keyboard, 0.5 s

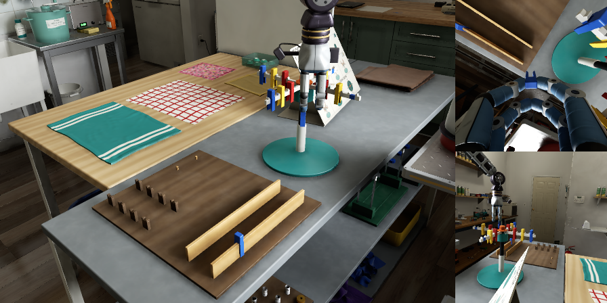R 184 371 872, 0 100 -1, 16 1 99, 11, tips 18 -13 145, 18 14 146, -18 5 142, -18 -4 142. Base. Camera 1499, -2 49 87, 100 4 0

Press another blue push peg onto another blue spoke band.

> d106 r40 w65 e26 x11
